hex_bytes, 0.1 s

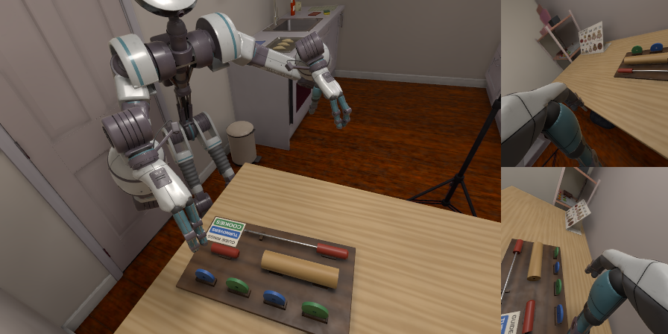R -212 498 409, 0 100 0, 58 0 -82, 119, tips 21 -14 152, 30 130 154, 6 130 155. L 226 525 885, 0 100 0, -58 0 82, 119, tips 21 14 152, 30 -130 154, 6 -130 154. Base. Camera 773, -7 64 77, 99 11 0

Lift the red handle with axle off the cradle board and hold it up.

8008008008008008000008008008008008008008008008008008008008008008000008008008008008008008008008007FD8567E9
